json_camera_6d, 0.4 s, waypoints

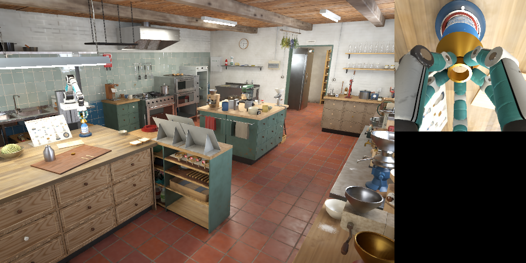R -1388 -165 3085, 0 96 30, 0 30 -96, 26, tips 0 -22 146, 20 -7 146, 12 17 146, -12 16 146, -21 -7 146. Base. Camera 975, 0 -96 -30
{"arm": {"position": [-1.388, -0.165, 3.085], "rotation": [1.000, -0.005, 0.002, 0.004, 0.296, -0.955], "gripper": 0.026, "thumb": [0.000, -0.022, 0.146], "index": [0.020, -0.007, 0.146], "middle": [0.012, 0.017, 0.146], "ring": [-0.012, 0.016, 0.146], "little": [-0.021, -0.007, 0.146]}, "base": [0.000, 0.000, 0.000]}

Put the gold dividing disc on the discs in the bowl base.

{"arm": {"position": [-1.388, -0.137, 3.093], "rotation": [1.000, -0.008, 0.002, 0.004, 0.293, -0.956], "gripper": 0.011, "thumb": [0.001, -0.010, 0.141], "index": [0.010, -0.004, 0.141], "middle": [0.006, 0.008, 0.141], "ring": [-0.003, 0.002, 0.138], "little": [-0.013, -0.005, 0.143]}, "base": [0.000, 0.000, 0.000]}
